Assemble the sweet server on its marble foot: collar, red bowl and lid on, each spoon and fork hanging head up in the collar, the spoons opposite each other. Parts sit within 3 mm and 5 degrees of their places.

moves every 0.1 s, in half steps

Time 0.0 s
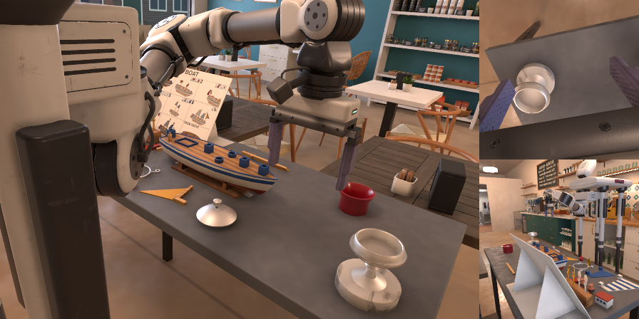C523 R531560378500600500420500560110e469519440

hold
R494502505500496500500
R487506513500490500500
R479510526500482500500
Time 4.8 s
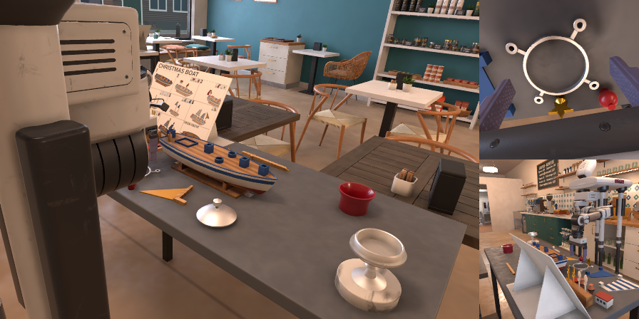C523 R430611500500600499583499444110e394544418

R484524516502482502500
R491514509500490502500
R496506504500496500500
hold
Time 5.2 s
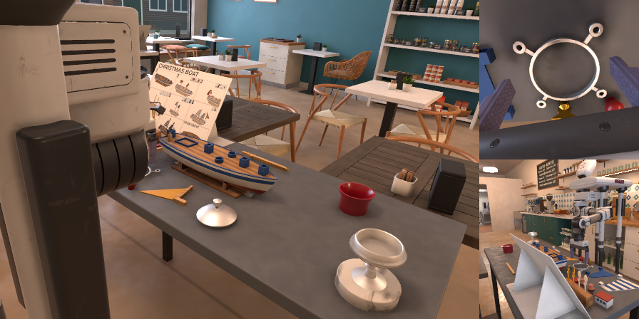C523 R428614502500600500586500449110e395546419

hold
R500500496
R495508487
R489518477
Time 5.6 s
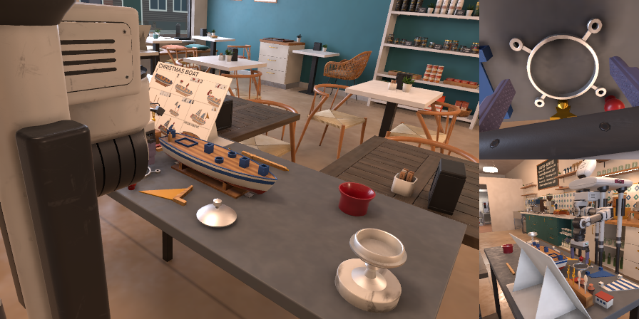C523 R427615500500600500586500449110e394546418

R492534479
R497546486
R497546492500500500500
R498536498
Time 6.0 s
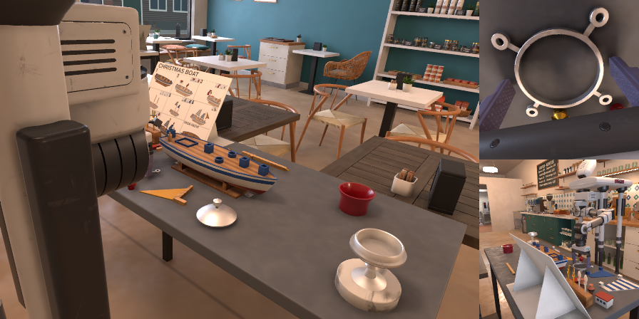C523 R426624497500600500586500449110e392550415

R500520500
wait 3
R500500500500500500460
R500500500500500500460
R500500500500500500460
hold
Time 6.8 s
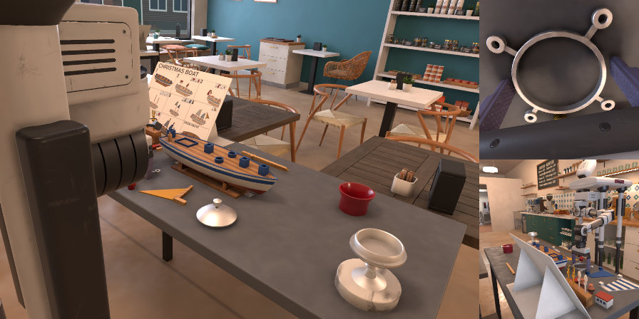C523 R426626497500600500586500449110e392551416

hold
R500500500500500500460
R500500500500500500490
R500500500500500500490
R500494500500500500490
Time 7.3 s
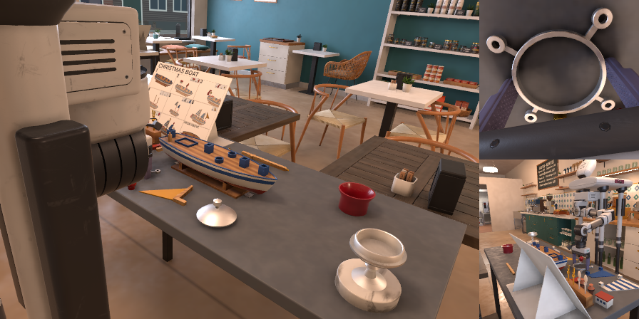C523 R426626497500600500586500449100e392551416

R500482500
R500472500
R500468500
R500464500e498490498
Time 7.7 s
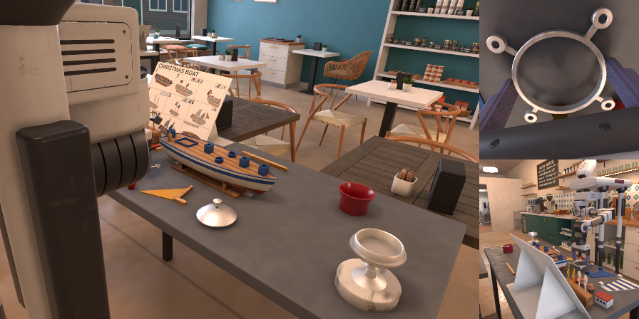C523 R426620497500600500586500449100e392549415

R500460500
R502454498
R506446499
R521440492500502500500
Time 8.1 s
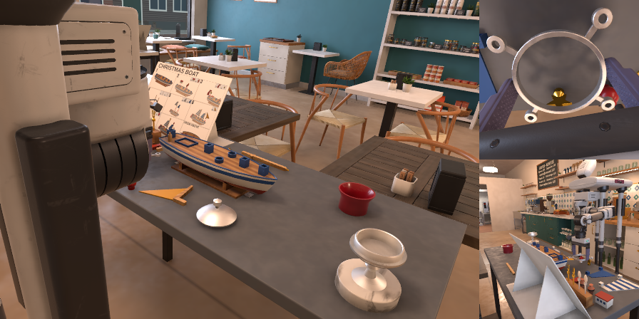C523 R427609497500600500586500449100e391544415

R544436481
R565442469
R580456459500502500500
R587470452
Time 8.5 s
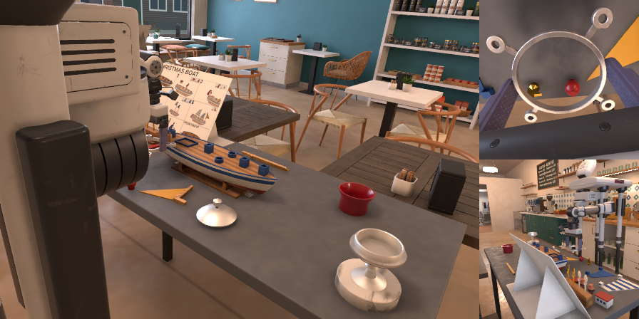C523 R442598489499600501585501448100e392537415

R589480446498502498500
R589484444498502498500
R588488442
R588492442500502500500
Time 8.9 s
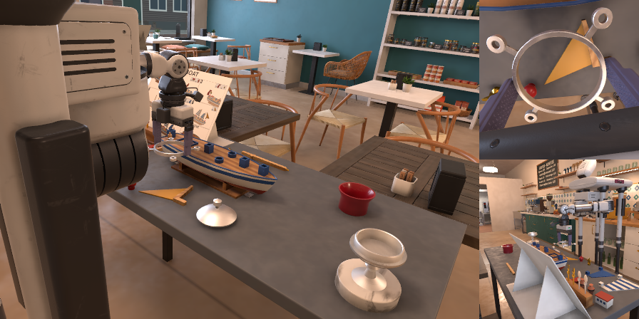C523 R462595477500600500585500447100e394534417

R588492442500504500500
R586492440
R586494438500502498500e531498527
R586496438500502498500e535502530
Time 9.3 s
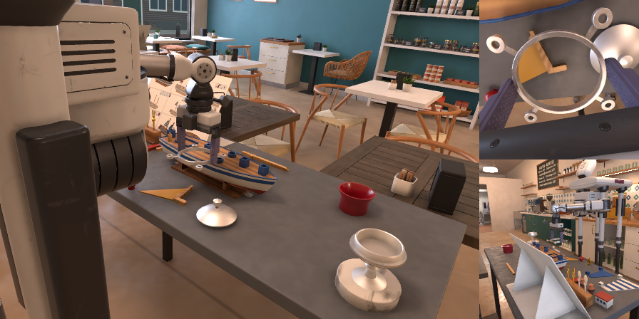C523 R481594463500600501584501445100e400532422

R586496438
R586496436498502500500
R586498436498504500500
R586498438
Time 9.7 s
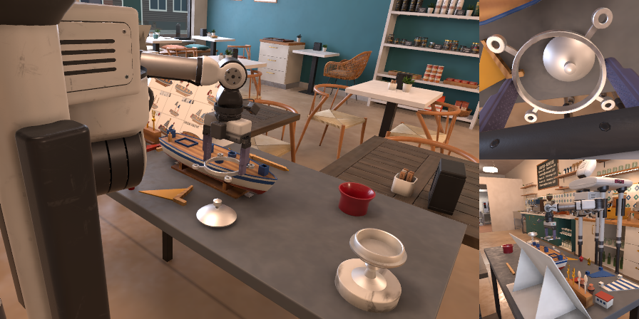C523 R499593449499600500583500444100e410531429

R586496436500502498500
R586496436
R584498437500502500500
R584498437500502500500
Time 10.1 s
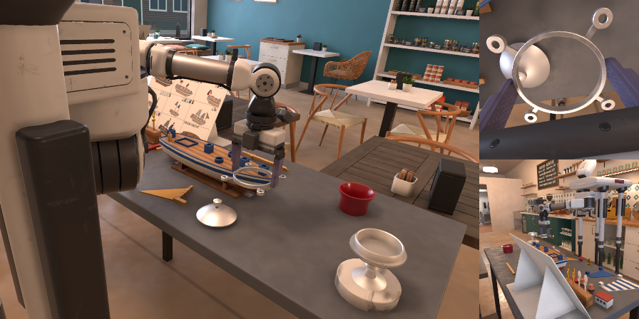C523 R518593435499600500582500443100e426528437

R585498434
R586498436500502498500
R586498436500504498500e595504520
R584498437
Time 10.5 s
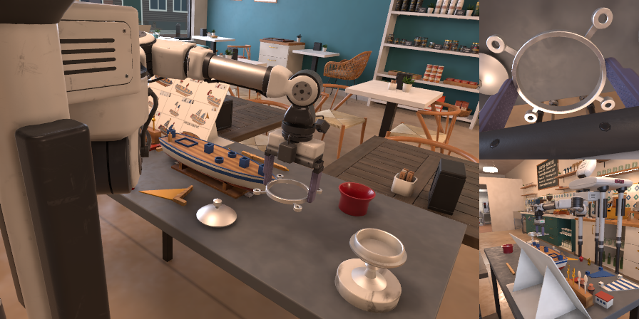C523 R536593421500600500581500441100e447527442

R584498437500502500500
R586496436500502500500
R586496436
R586498438500502498500
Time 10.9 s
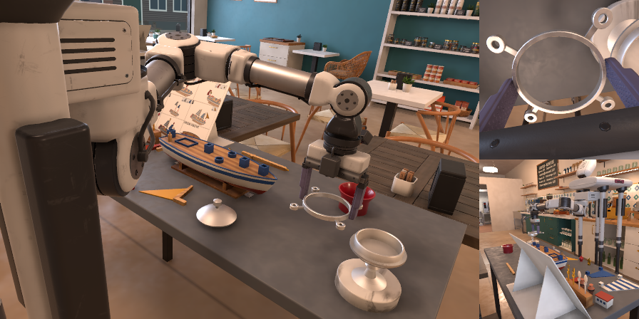C523 R555592407500600500580500440100e470527442

R586498438500504498500
R582498441
R575498448
R560496457
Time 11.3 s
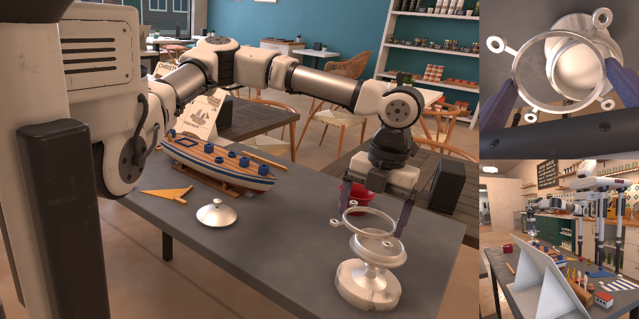C523 R572592395500600500579500439100e491527437

R543498469502502500500
R526498483
R511498493
hold
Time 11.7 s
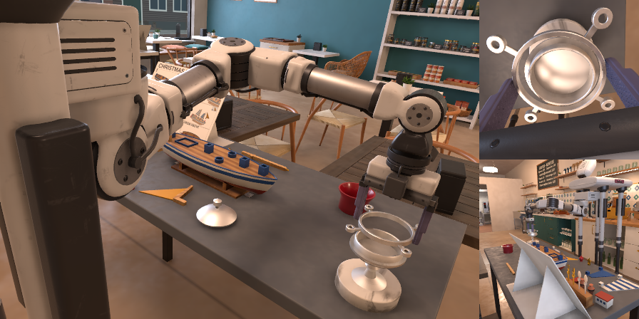C523 R577592392500600501579501438100e498527433

hold
R491502491498500498500
R484506482498500500500
R486512483
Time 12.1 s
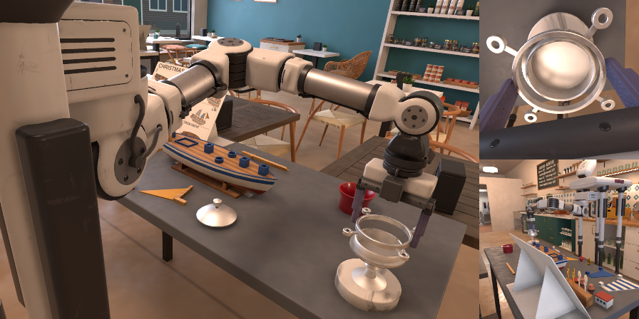C523 R575593389500600500579500438100e497527434

R493518491
R498518496
R498516498
R498514500
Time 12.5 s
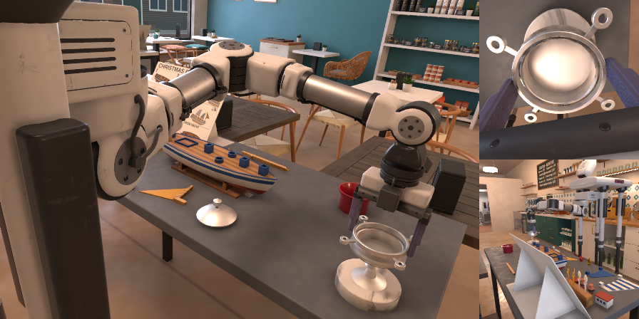C523 R574597389500600500579500438100e498528434

R500514500
R500514500
R500514500
hold
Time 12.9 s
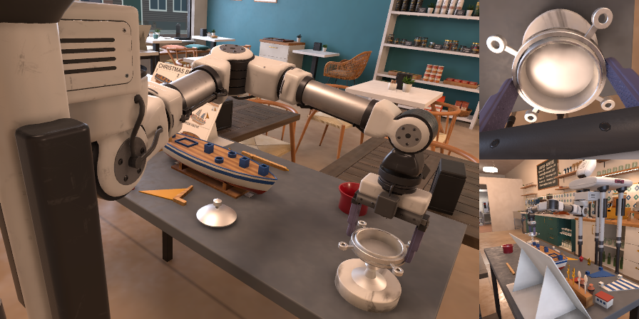C523 R574600389499600500579500438100e498530434

hold
R500500500
hold
R500500500500500500510
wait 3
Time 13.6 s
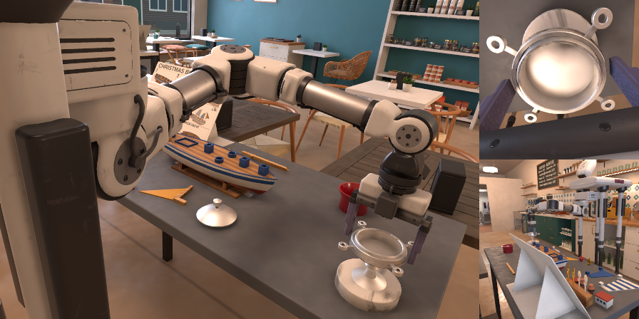C523 R574600389499600500579500438110e498530434

hold
hold
R500484500
R500468502
R504458518
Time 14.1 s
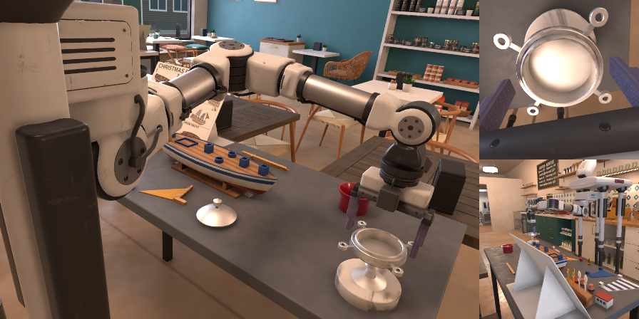C523 R574595389499600500579500438110e497528434

R508458537e488492503
R515472565
R519492586
R520506596500498500500
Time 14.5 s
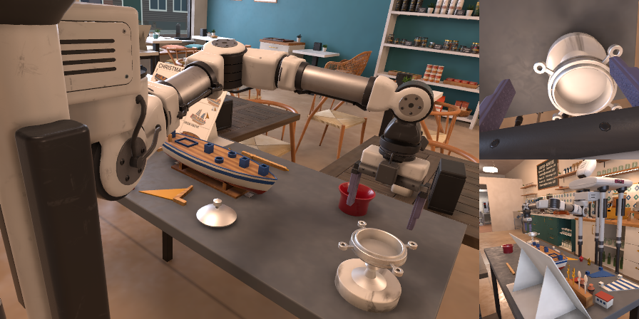C523 R578591405499600499579500439110e494528435

R521516598
R521522598
R521526598
R521526598
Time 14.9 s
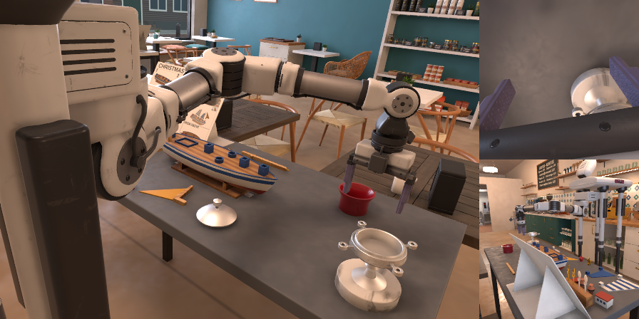C523 R583596426499600499579500439110e494532437

R521526598
R522526596
R522524596
R521522598502498500500
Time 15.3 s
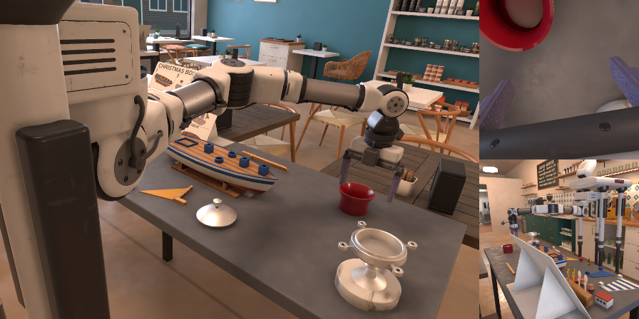C523 R587601448499600499579500439110e498537435

R522520596
R522516588
R518514576502500498500
R514510557
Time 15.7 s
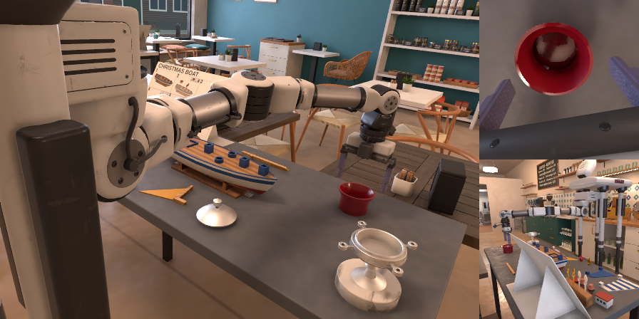C523 R591605466500600499580500440110e508542430

R510508537
R506504519
hold
hold
